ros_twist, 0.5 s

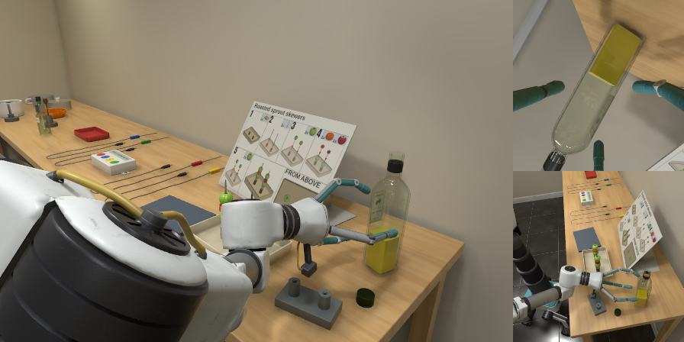R 728 -162 123, 96 15 -24, -15 99 0, 102, tips 0 -57 200, 49 29 200, -50 29 200. Camera 288 -672 474, 33 87 -36, 93 -36 0

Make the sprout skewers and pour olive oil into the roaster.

twist: {linear: {x: 0.052, y: 0.008, z: -0.010}, angular: {x: 0.01, y: -0.09, z: 0.00}}
gripper: {position: 0.100}
thumb: {thumb_x: 0.000, thumb_y: 0.000, thumb_z: 0.000}
index: {index_x: 0.001, index_y: -0.001, index_z: 0.000}
middle: {middle_x: 0.003, middle_y: -0.003, middle_z: 0.000}
